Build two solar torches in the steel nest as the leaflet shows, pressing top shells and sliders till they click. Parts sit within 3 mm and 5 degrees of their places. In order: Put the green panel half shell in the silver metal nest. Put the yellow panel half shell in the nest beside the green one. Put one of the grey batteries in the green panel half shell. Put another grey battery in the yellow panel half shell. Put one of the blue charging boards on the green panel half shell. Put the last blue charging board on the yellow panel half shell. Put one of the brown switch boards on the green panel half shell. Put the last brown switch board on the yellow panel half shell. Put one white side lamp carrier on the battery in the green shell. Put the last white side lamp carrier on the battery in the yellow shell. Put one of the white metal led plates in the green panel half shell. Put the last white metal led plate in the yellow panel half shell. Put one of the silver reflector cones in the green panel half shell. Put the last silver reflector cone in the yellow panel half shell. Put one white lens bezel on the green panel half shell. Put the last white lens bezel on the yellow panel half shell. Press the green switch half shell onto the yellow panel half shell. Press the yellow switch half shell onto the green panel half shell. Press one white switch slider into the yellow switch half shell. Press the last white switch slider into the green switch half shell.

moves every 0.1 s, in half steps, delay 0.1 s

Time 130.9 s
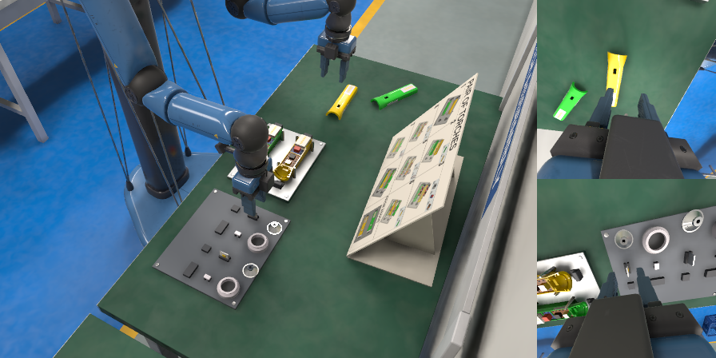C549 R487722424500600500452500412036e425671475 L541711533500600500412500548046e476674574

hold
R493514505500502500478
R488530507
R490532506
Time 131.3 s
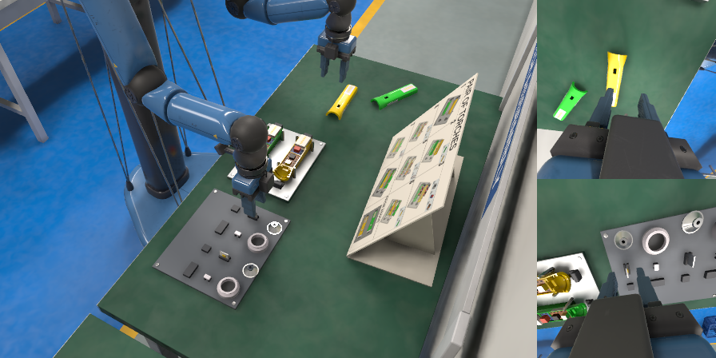C549 R486724425500600500452500412036e423671476 L541711533500600500412500548046e476674574

R496524503
R500514500
hold
hold
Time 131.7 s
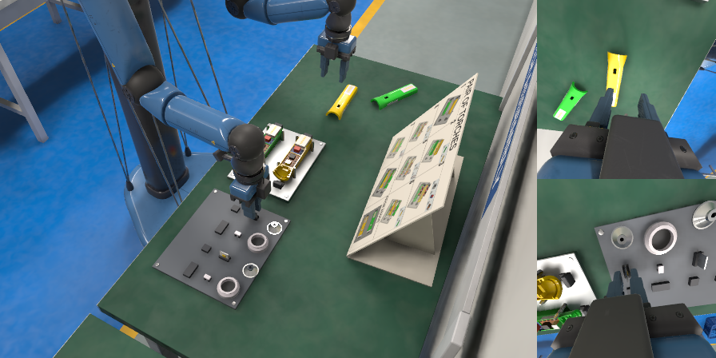C549 R485729425500600500452500412014e423671476 L541711533500600500412500548046e476674574

hold
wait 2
R500476500
R499458502500502500500
R497466501500512500500
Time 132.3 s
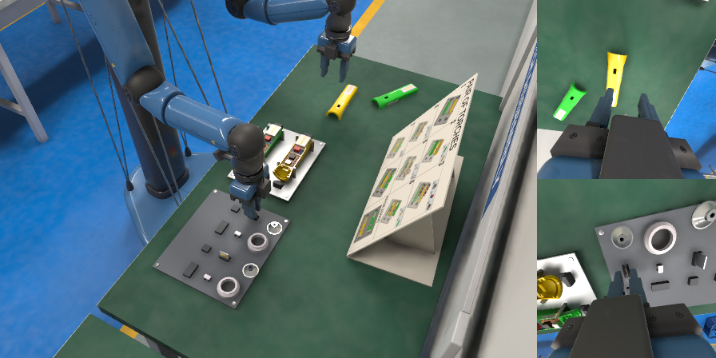C549 R485725425501600500452500412014e423671476 L541711533500600500412500548046e476674574

R495482502502518501500
R496492503502512501500
R500498500
hold
